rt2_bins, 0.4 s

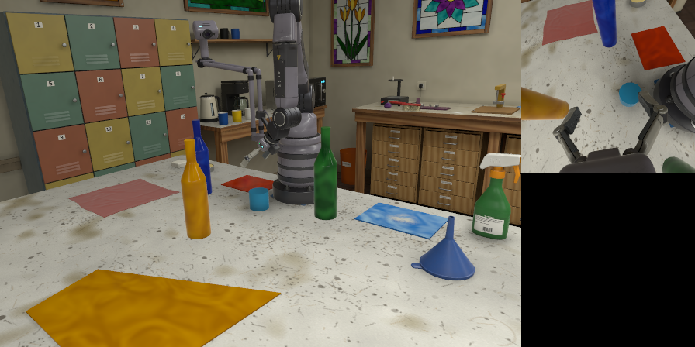R 237 1 181, -2 -69 -72, -100 -2 5, 88. Camera 1031 778 481, -70 -66 -29, -68 74 -5

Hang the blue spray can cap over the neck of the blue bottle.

0 98 136 74 116 121 86 11
